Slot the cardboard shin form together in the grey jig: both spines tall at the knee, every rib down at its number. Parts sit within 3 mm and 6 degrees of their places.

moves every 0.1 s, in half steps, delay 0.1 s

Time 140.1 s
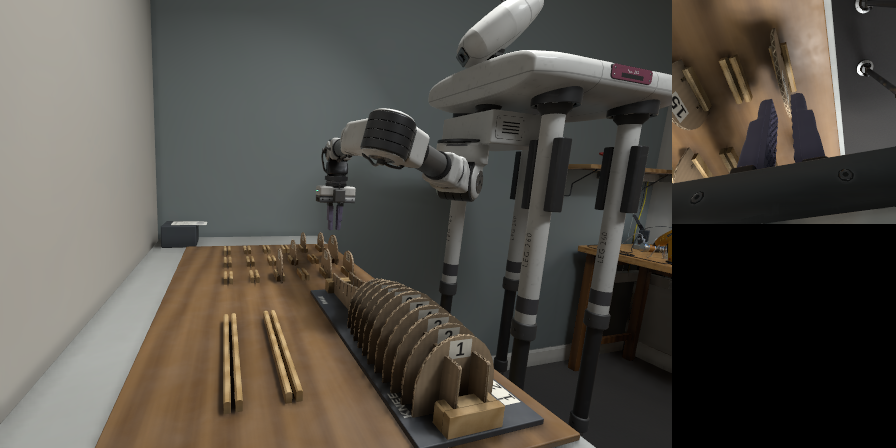C509 R499547504500600499595500531014e523485417

hold
R500498500
hold
R500508500
R500522500
R500532500502500500500
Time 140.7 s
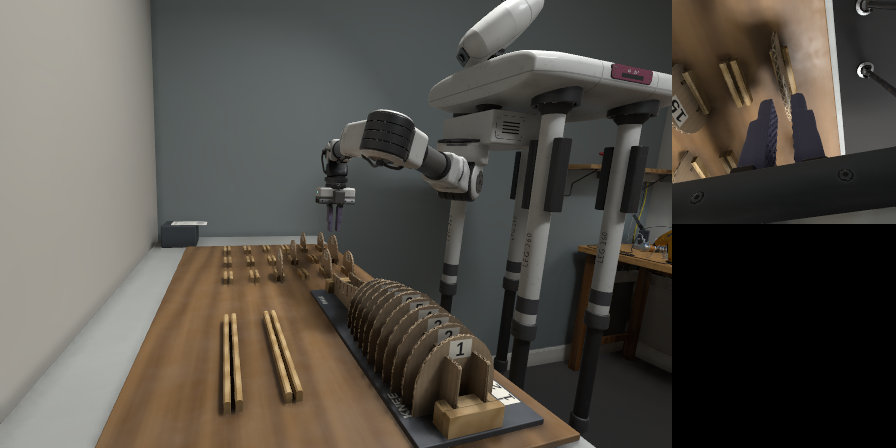C509 R499549504500600499595500531014e523486417

R500532500
R500526500
R500518500
R500510500500500500486
hold
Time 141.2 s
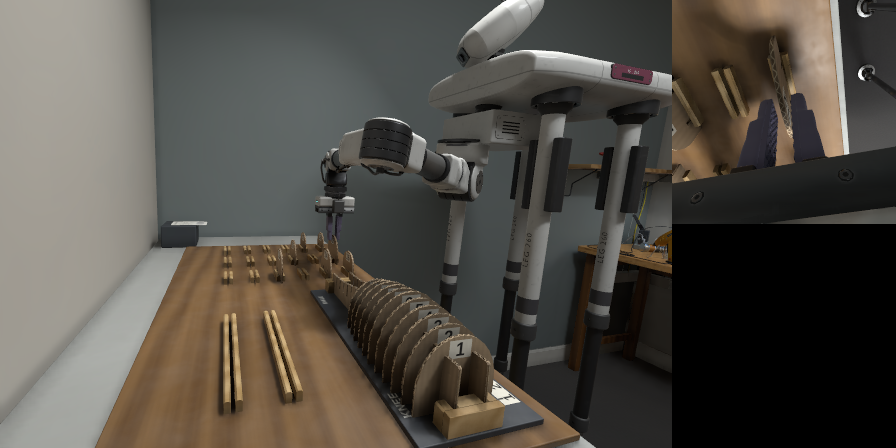C509 R499555504500600500595500531014e522489417

hold
hold
hold
hold
hold
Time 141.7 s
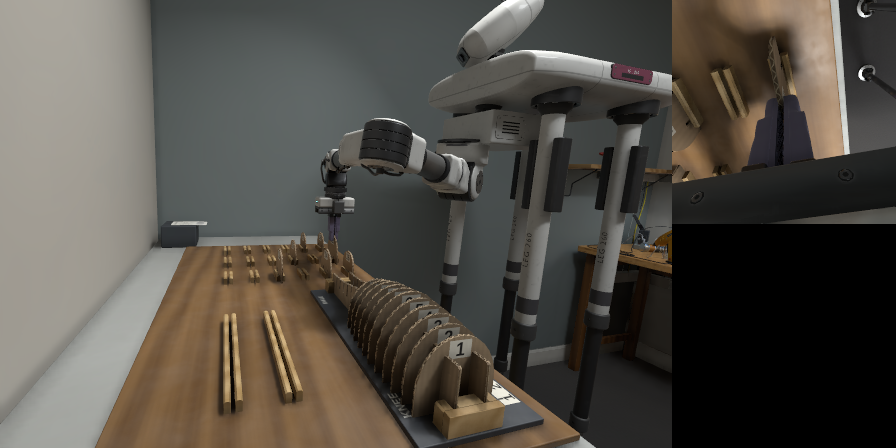C509 R499555504500600500595500531003e522489417

hold
R500486500
R500462500
R500430490500498500500
R502404475498494500500
R508406446500484500500
R515432413500472500500
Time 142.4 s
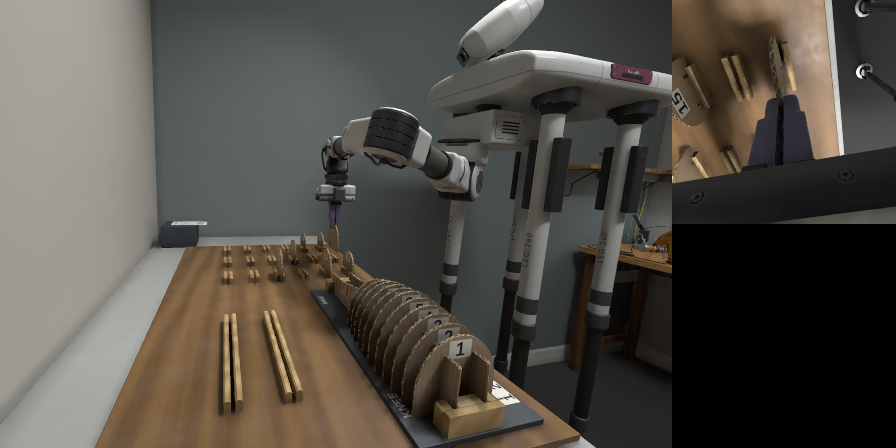C509 R500540501499600500594501534003e529481413

R521464384500460498500e614500426
R524484369500450498500e631510427
R526494365500440498500e640514436
R525496361498434500500
R524496363498430500500
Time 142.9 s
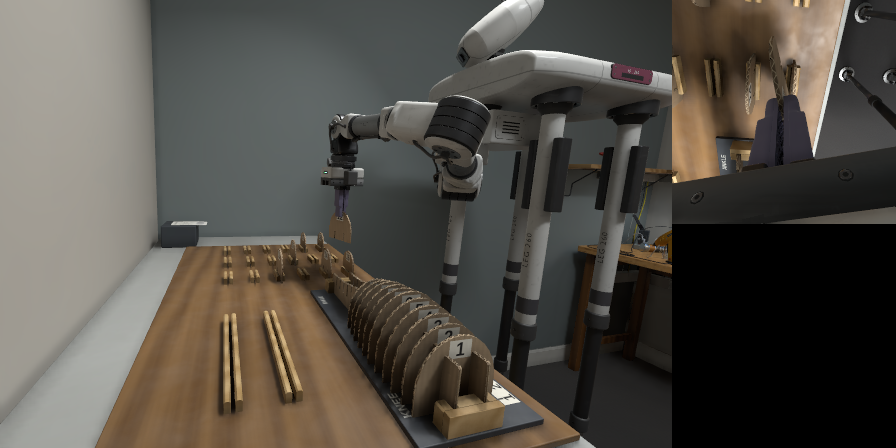C509 R505533471500600501573500568003e562483397

R524496363500428500500
R524498363500428498500
R523498361500428498500
R524496363498430498500
R524496363498434500500
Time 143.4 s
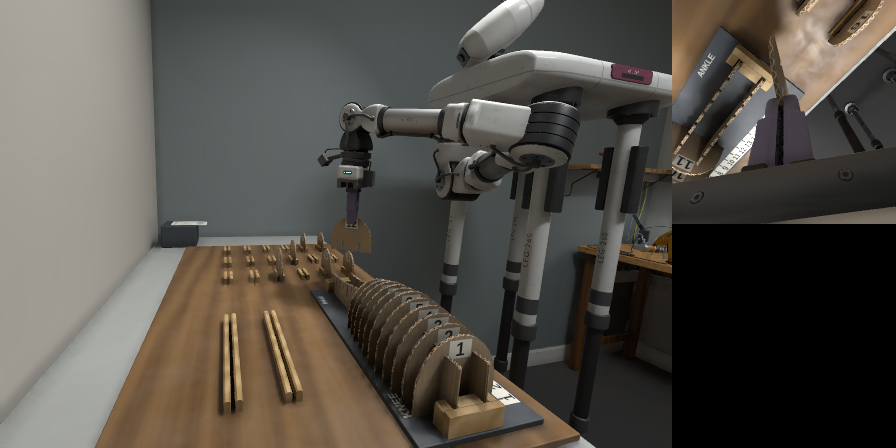C509 R511532436500600501519499598003e593484394

R524496365498440500500
R522498367498448500500
R520502380498458498500
R517508398500470498500
R513512425500482500500
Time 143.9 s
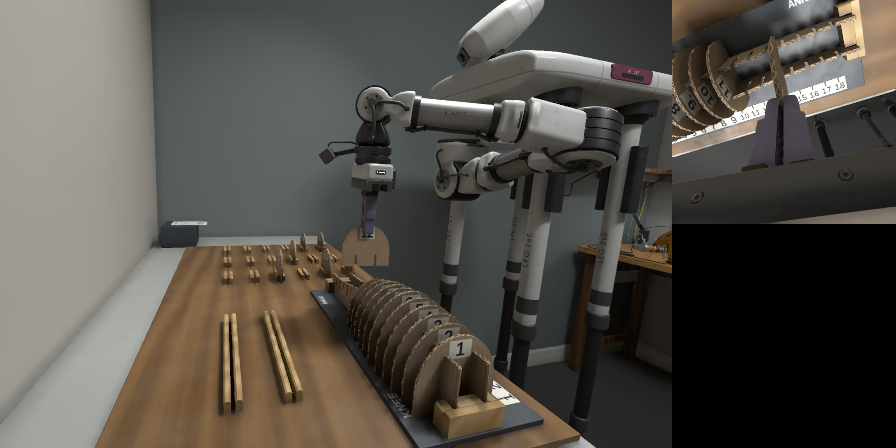C509 R517531404500600500474500596003e606485396

R509516454
R505514477
R501510492
hold
hold
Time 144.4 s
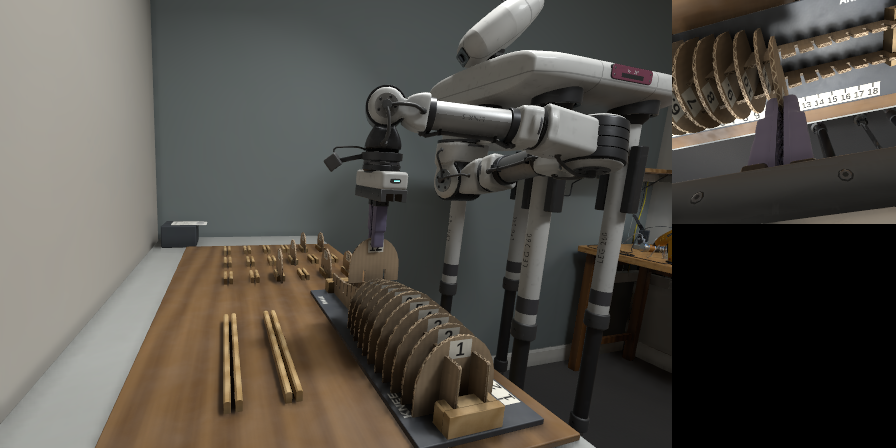C509 R519534395500600500469500595003e608487396

hold
R498508500498500500500
R496516501
R498524502
R498526502
R500530500500500502500
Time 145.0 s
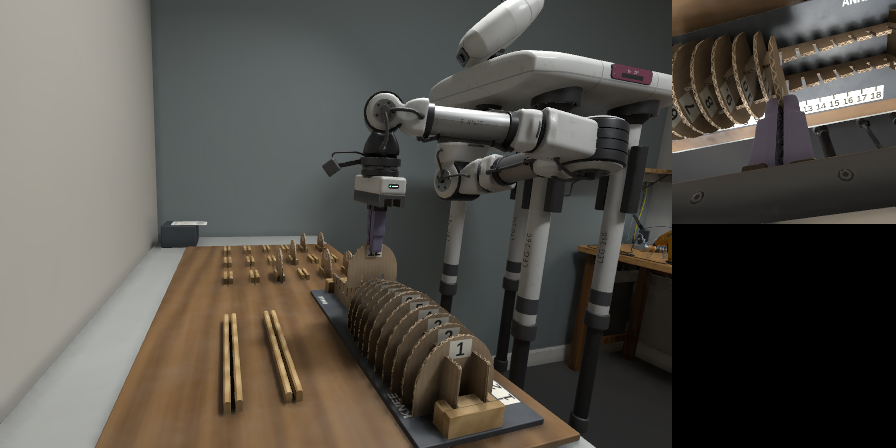C509 R518538396500600499469501595003e608488396

R500534500e506524497
R500546500e501532496
R500554500
R498554500
R500548500
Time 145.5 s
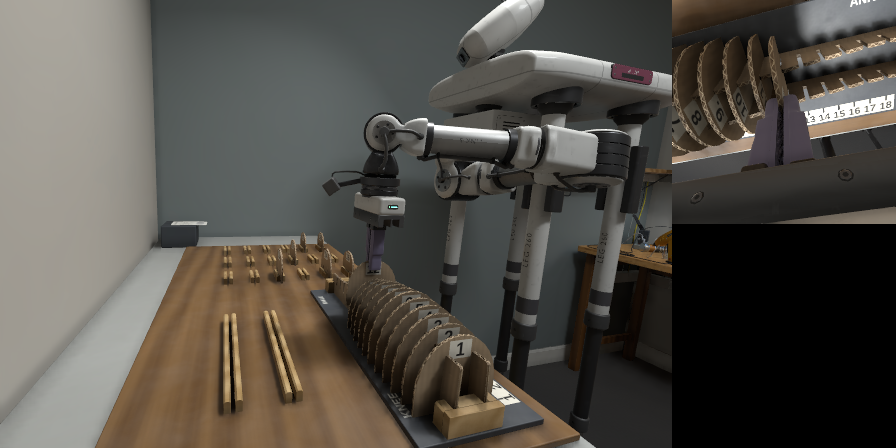C509 R519547395499600499469500595003e609494395

R500538500
R500528500
R500518500
hold
hold
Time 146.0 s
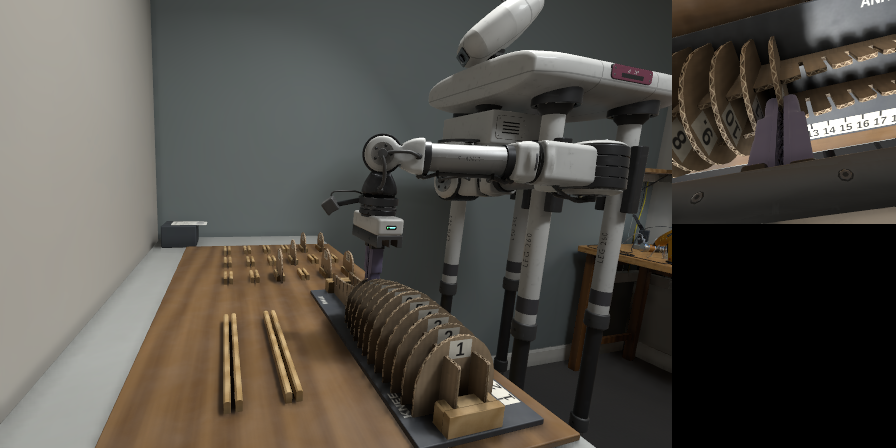C509 R518553395499600499469500595003e609496395

R500504500
R500500500500500500511
hold
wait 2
R500498500
hold
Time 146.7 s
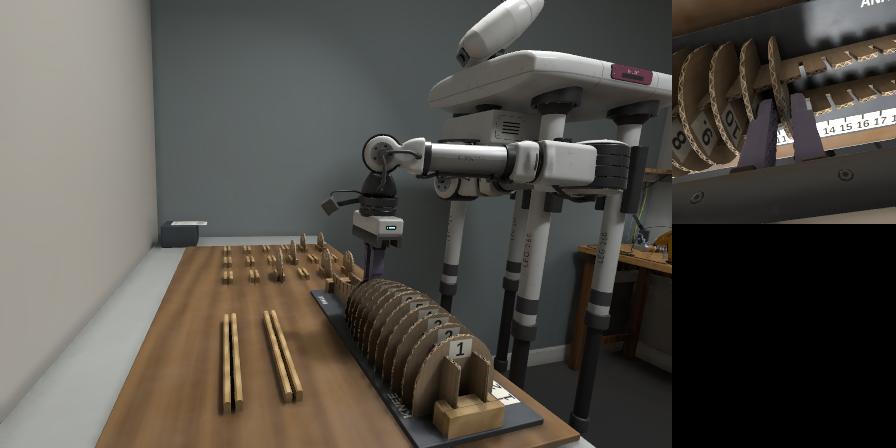C509 R518553395499600499469500595014e609496395

R500494500
R500474500
R500444500
R495412505500502500500
R490398514500506500500
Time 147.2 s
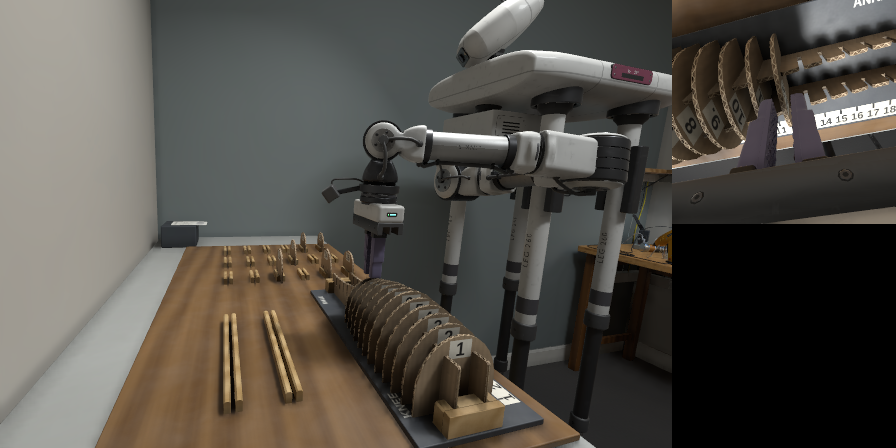C509 R518543396499600499469500595014e608491396

R473420533500516500500
R455456551500528500500
R435490575500550498500
R423508589500568498500
R419516595500578500500
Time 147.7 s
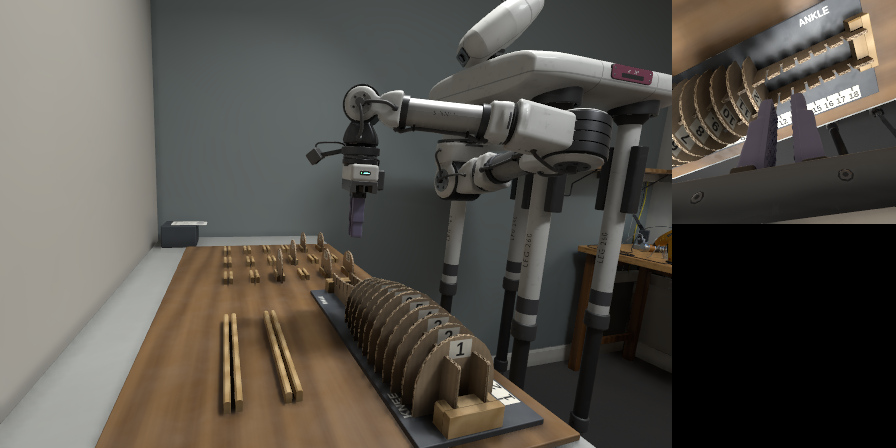C509 R506532410500600499501501600014e594486394

R423518591500580500500
R426518586500580500500
R426518584500580500500
R424516586502580500500
R423516589502580500500
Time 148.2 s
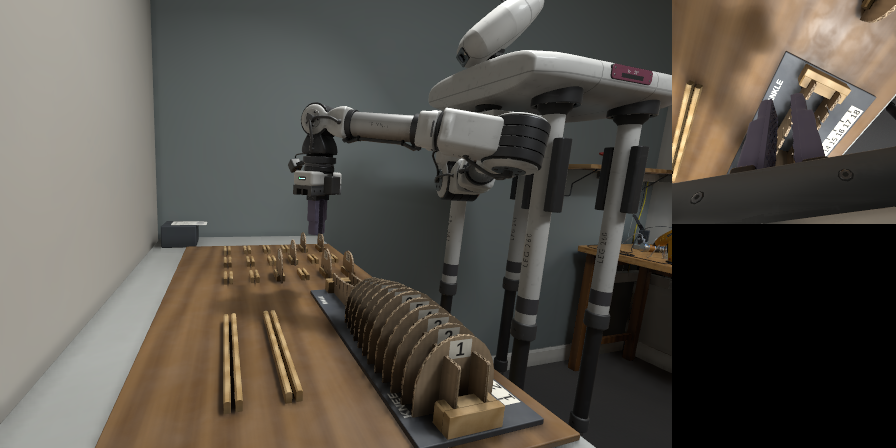C509 R487537432500600500565500576014e568489394

R421520593500576500500
R419528595500570502500
R428534584500552502500
R443540565500534500500
R466538540500516500500
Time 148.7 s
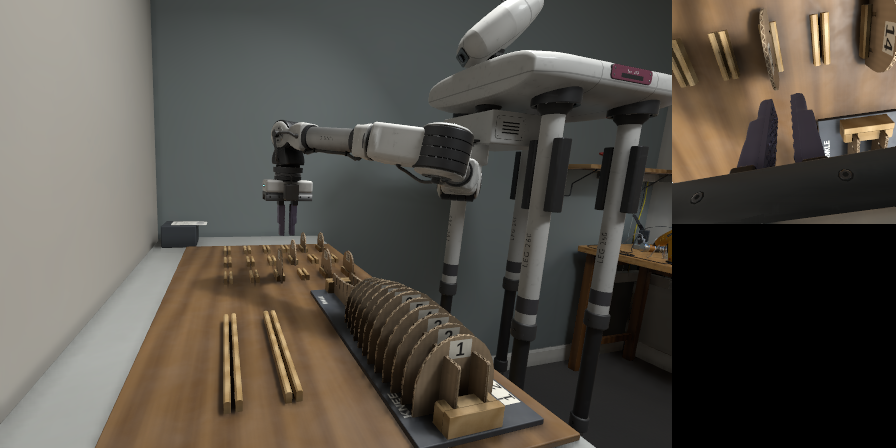C509 R469544453501600500594500534014e542493402

R483534521e475526510
R495520507e494518501
hold
hold
hold
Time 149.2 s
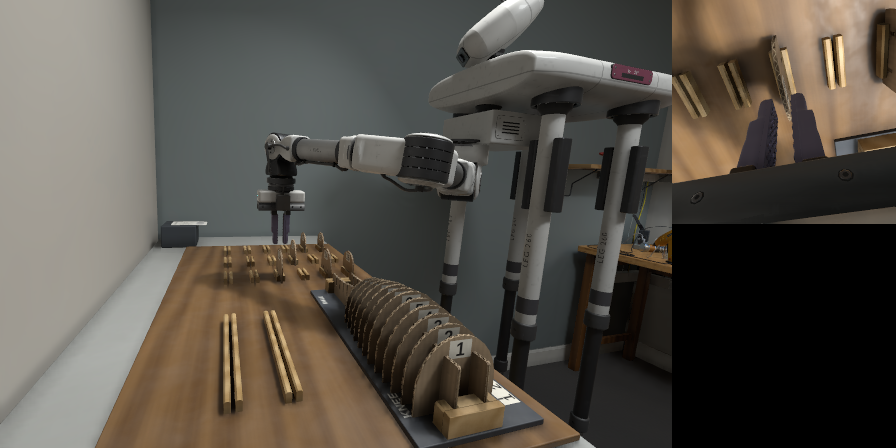C509 R467549456500600500595500531014e539496403

hold
R500514498
R498528498500500502500
R500536498
R500530500
R500522500
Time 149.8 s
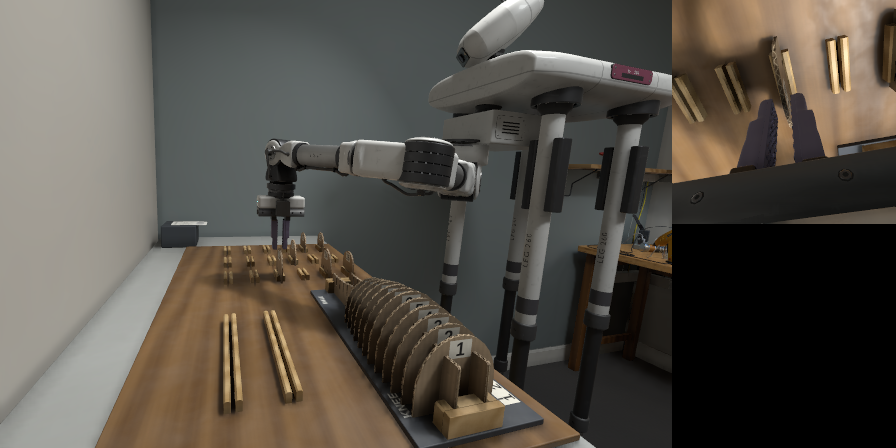C509 R466554456500600500595500531014e539499403

R500514502500502500486
R500508500
R500502500500500500500
hold
hold
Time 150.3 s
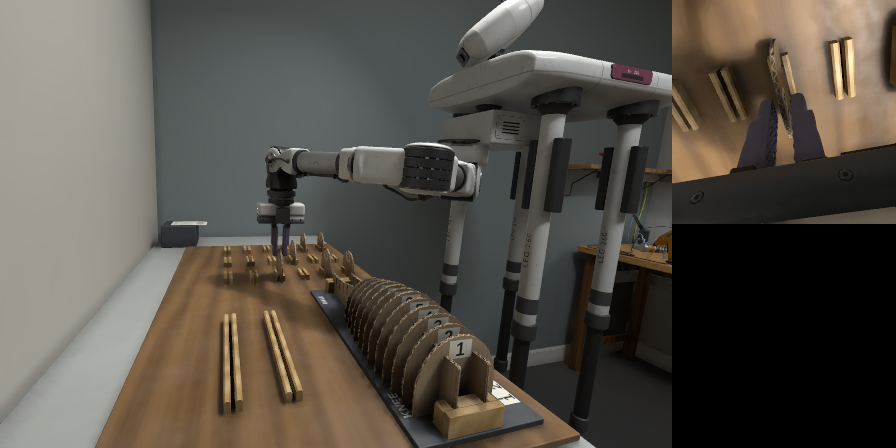C509 R466556456500600500595500531007e539500403

hold
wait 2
R500496500
R500476500
R502452498
R507424493500496500500
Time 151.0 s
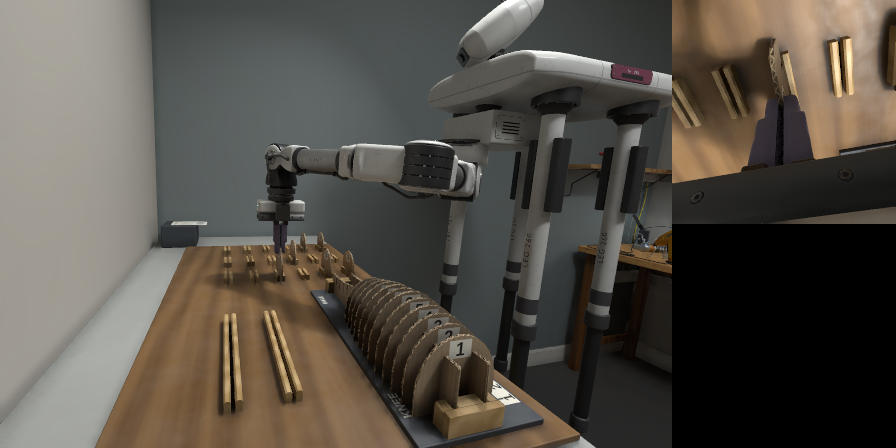C509 R466552456500600500595500531003e539498403

R515412481500490500500
R535428462500478500500
R554456441500462500500
R567480425502444498500
R572488418502432498500
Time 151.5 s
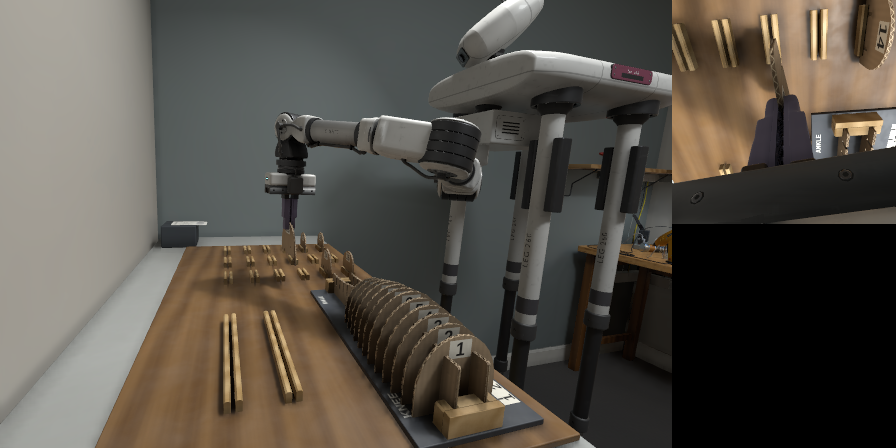C509 R476537445499600500584501554003e553490398

R573494420500426498500
R569494425500426500500e596496479
R568494429500426500500
R566494429500426500500
R566494427500426498500
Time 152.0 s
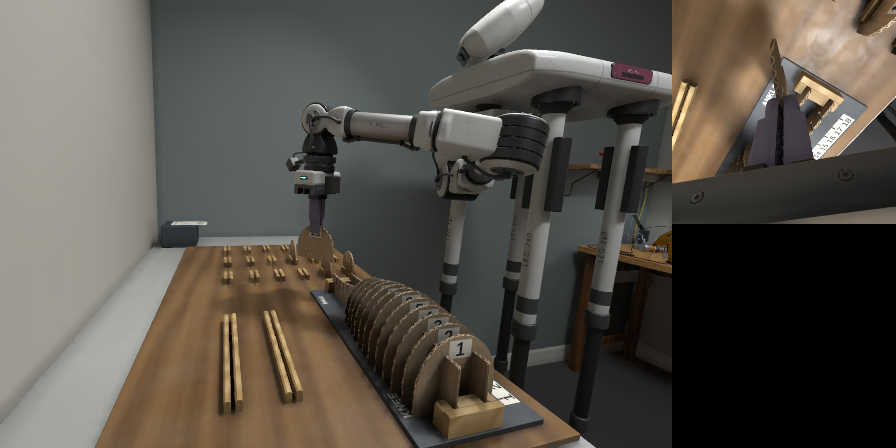C509 R494535426499600500535500594003e577488393

R567492425500426498500
R573494420500428498500
R575496420500432500500
R568502427500446500500
R555506439500462500500
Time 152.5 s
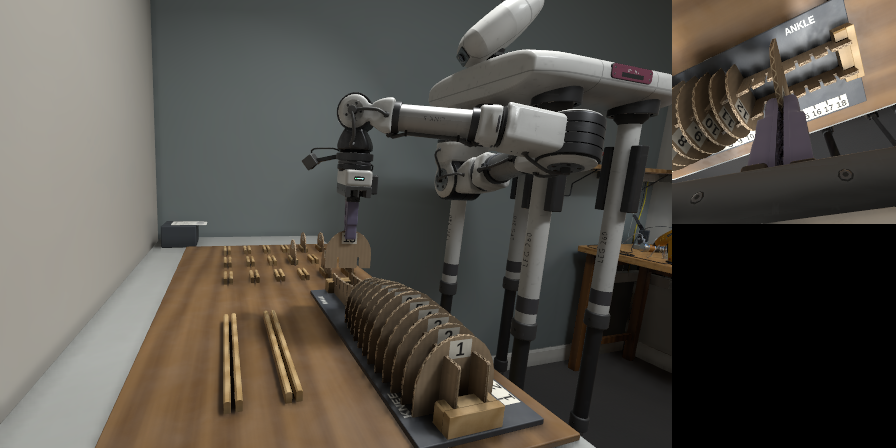C509 R511534407499600500477500597003e600486395

R538512458500480500500
R522514474
R508512489
hold
hold
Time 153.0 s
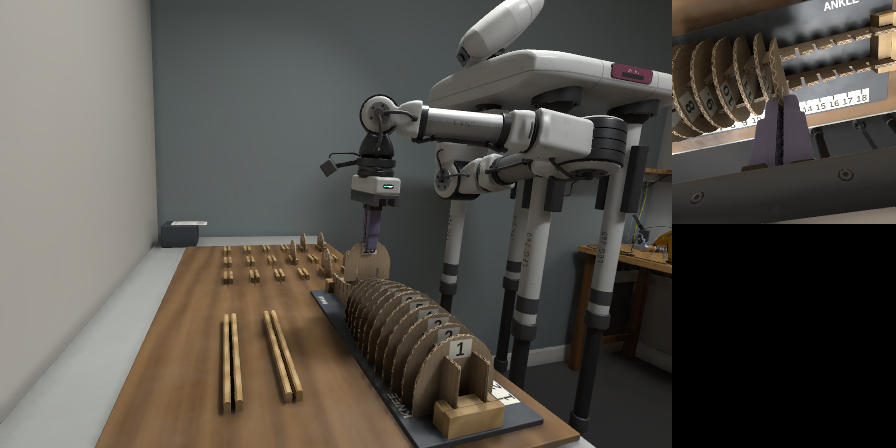C509 R517537401499600500469500595003e607487396

hold
R502508500500500498500
R502518502
R502524502
R500524500
R500526500
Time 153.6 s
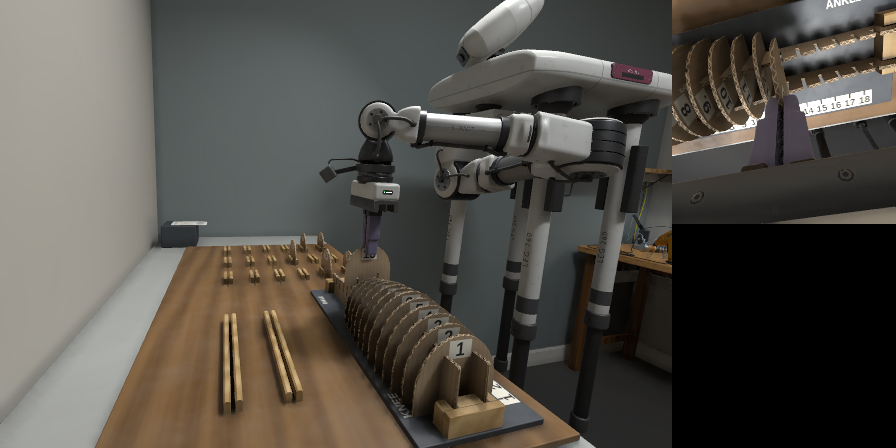C509 R517540401500600500469500595003e607489395

R500532500
R500542502
R500550502
R500550500
R500544500
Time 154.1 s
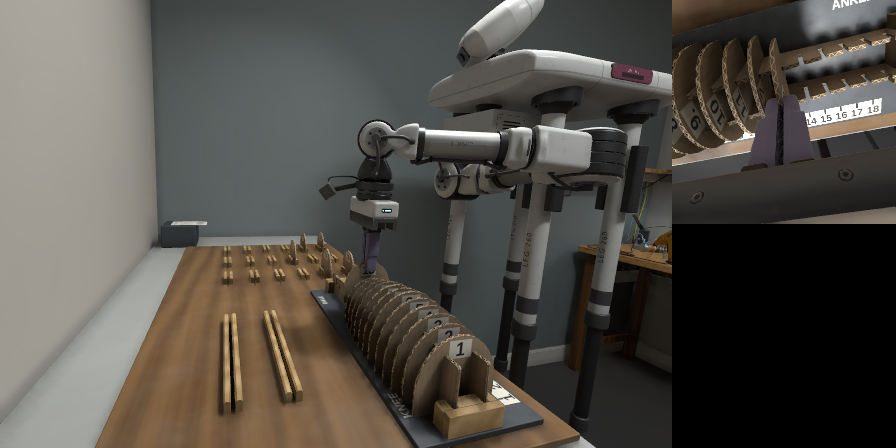C509 R517549401500600499469501595003e607493395

R500538502
R500526502
R500514502
hold
hold
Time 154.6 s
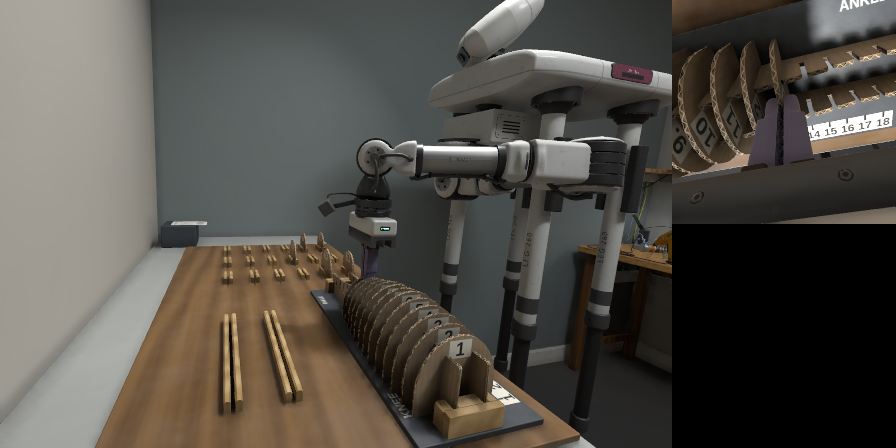C509 R517554401500600499469501595003e607495394

R502504500e502510500
R502500500500500500511
hold
hold
hold
hold
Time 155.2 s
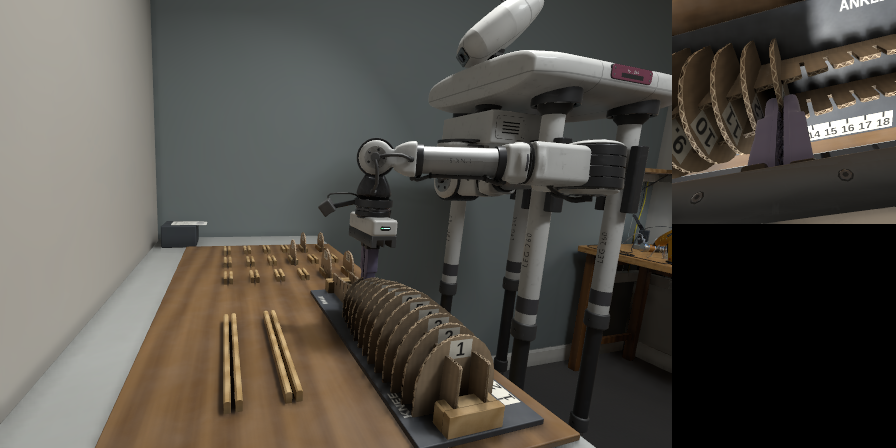C509 R517554401500600499469501595009e607496395

R500498500
hold
hold
R500496500
R500474500
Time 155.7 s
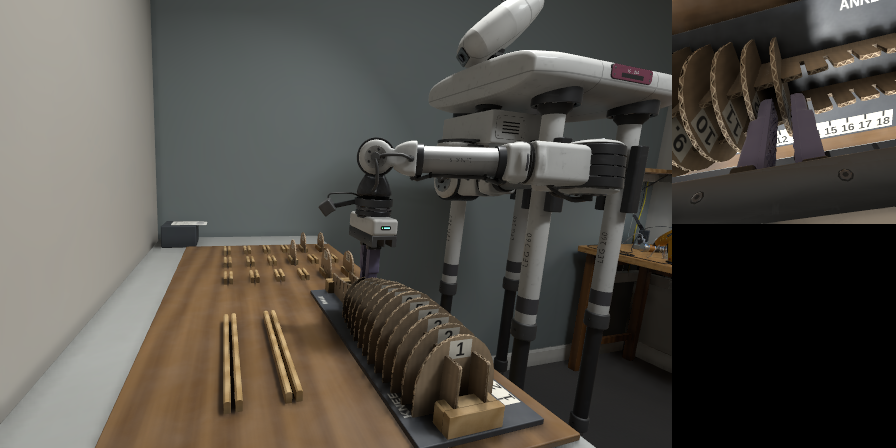C509 R517554400500600499469501595014e607496395

R498446500
R499412504500502500500
R496394511500504500500
R492406526500512498500
R487438545500522498500
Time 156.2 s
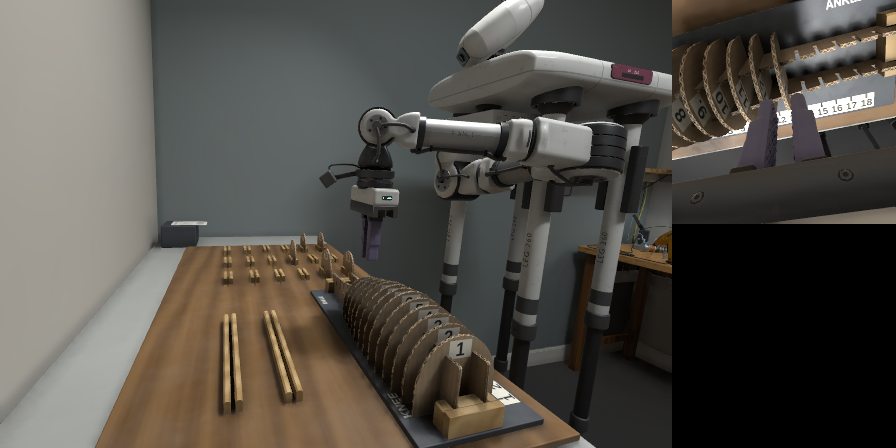C509 R517536402500600499470501596014e606486396

R477480572502542500500
R469510592502560500500
R467526600502572500500
R468526598500578500500
R470524594500580500500
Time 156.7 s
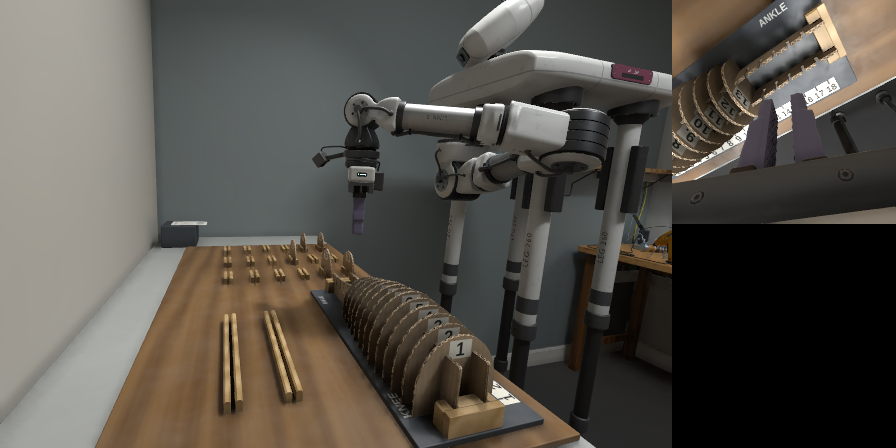C509 R510534422500600499515500599014e593487393

R471524591500580500500
R469526590502578500500
R469526592502578500500
R468528598502578500500
R467530602500576502500
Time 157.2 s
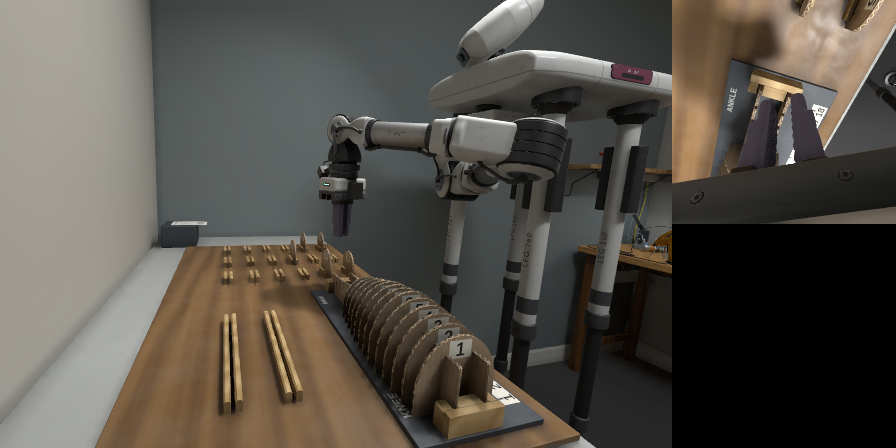C509 R503540445501600500575500566014e572491393

R468534596500562502500e401526515
R474534581500544500500
R482530557502524500500
R489524534
R496514515
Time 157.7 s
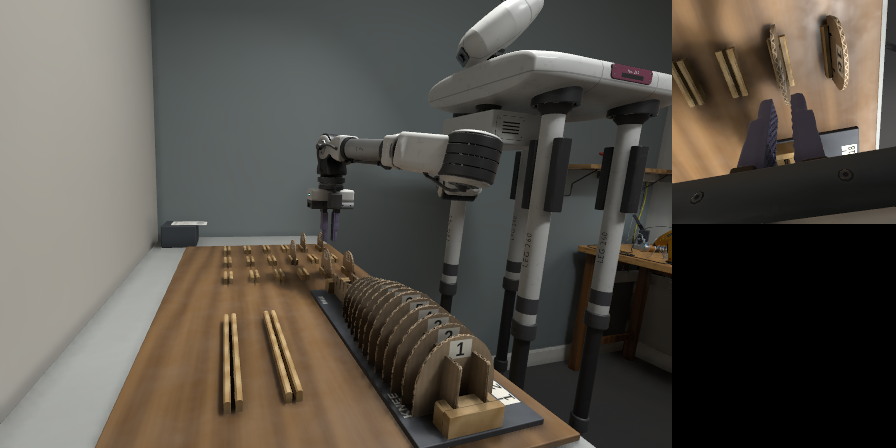C509 R496548465500600500595500531014e554496396

hold
hold
R500500498
hold
hold
R500514500498500500500
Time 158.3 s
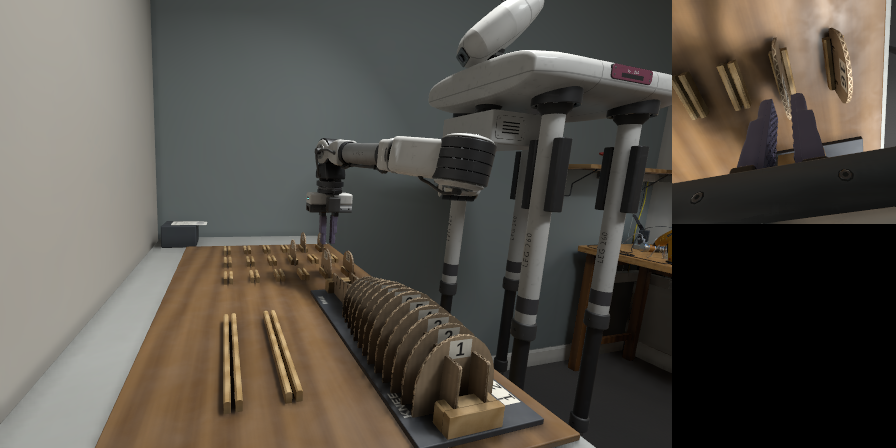C509 R496550465500600500595500531014e554496396

R500530500
R500536500
R500532500
R500522500
R500514500500500500486
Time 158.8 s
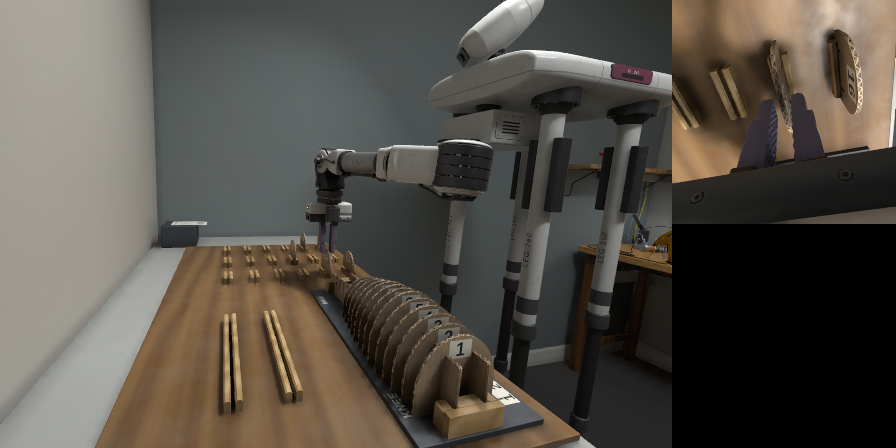C509 R496557465500600499595500531014e553499396

R500506500
hold
hold
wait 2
R500496500
R500476500
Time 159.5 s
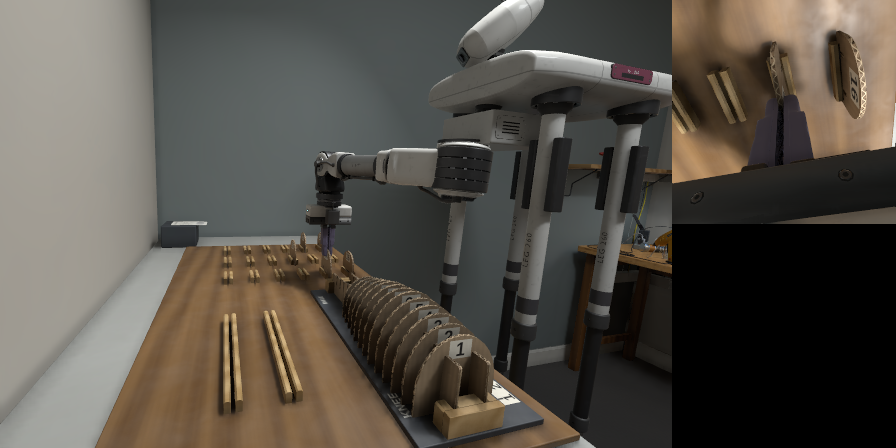C509 R496557465500600499595500531003e553500396

R499450496500498500500
R503428481500492500500
R510422462500482500500
R520442434500460500500
R529468413500440500500
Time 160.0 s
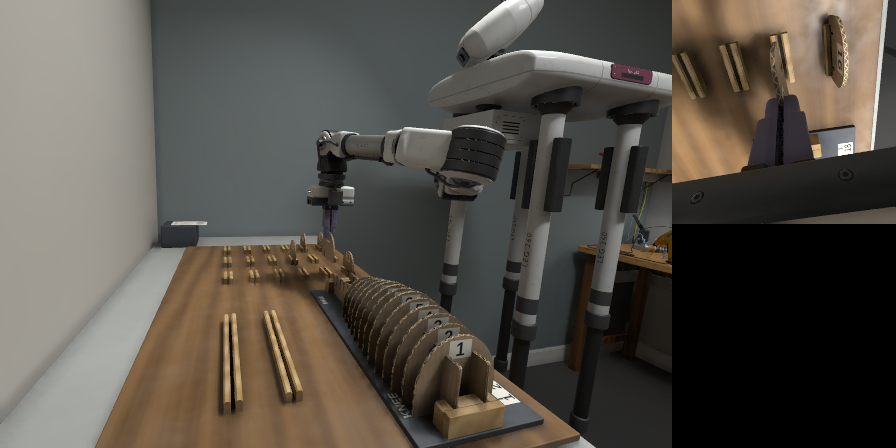C509 R498542459500600499590501543003e561492395

R532486404500426500500
R531488408500422500500
R525490415500422500500e580492496
R526490419500422500500e573490501
R526492419500422500500e569490504
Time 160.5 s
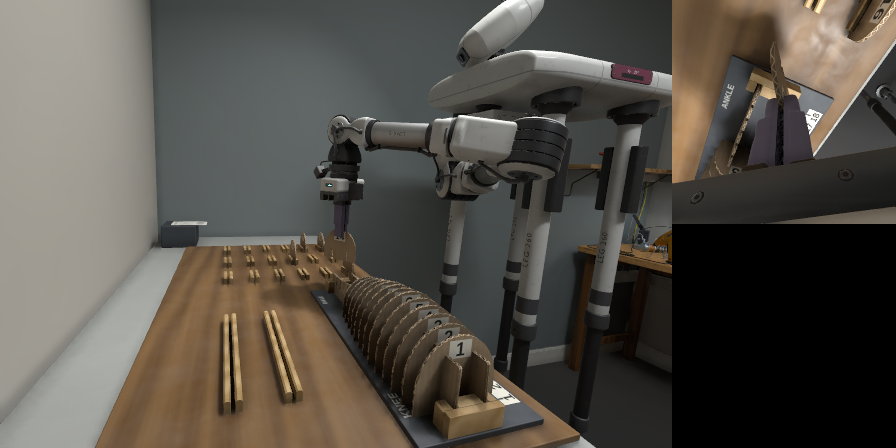C509 R505539436500600500545500589003e583490392

R526490417500422500500e568488506
R529492413500424500500
R531492408500426500500
R529496411498436498500
R526502419498450498500
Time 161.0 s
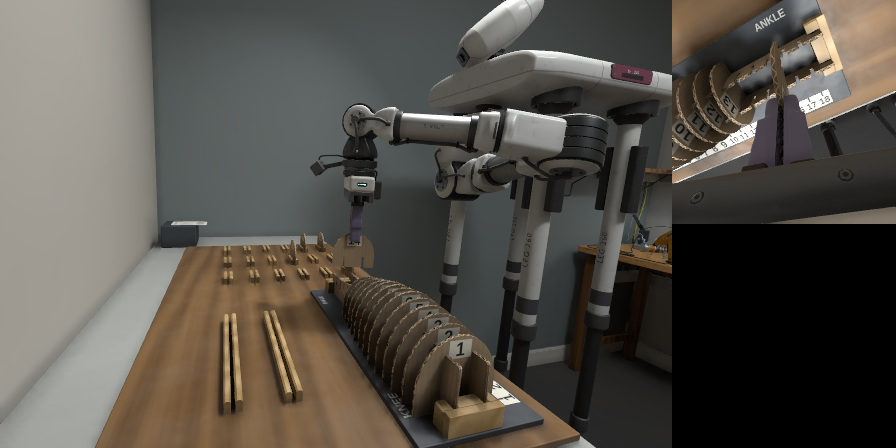C509 R512537414500600500482500598003e600487394

R519510440500470500500
R513514464500486500500
R506510485
R501504496
hold
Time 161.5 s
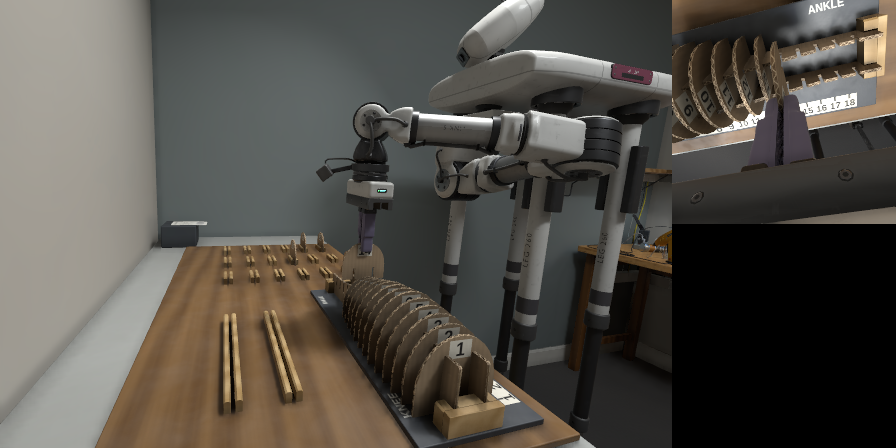C509 R515539406500600499468501595003e604488395

hold
R500508500
R498518500500502502500
R498524500
R500522500
R500524500
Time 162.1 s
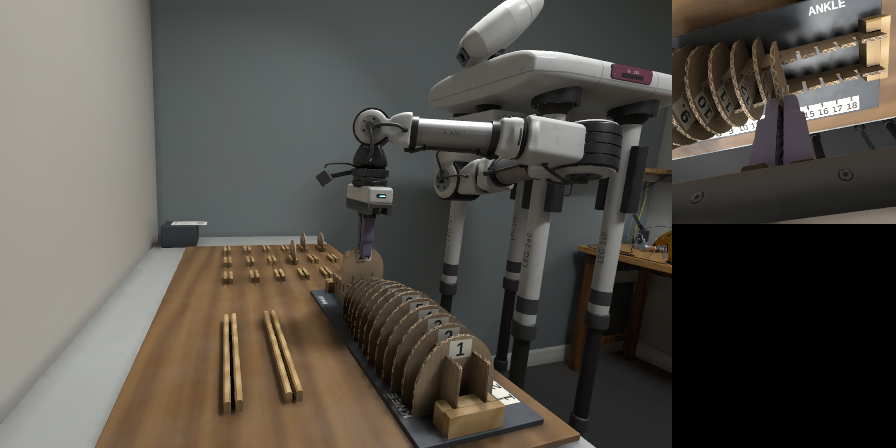C509 R515542406499600500469500595003e605490395

R500530500
R498540500
R500548500
R500546500
R500540500
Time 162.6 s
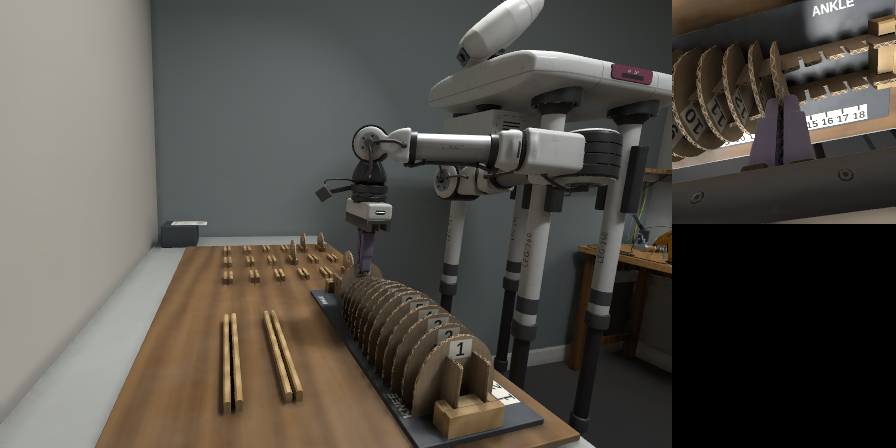C509 R515551406500600499469500595003e605494394

R498532500
R498526500
hold
R500510500
hold
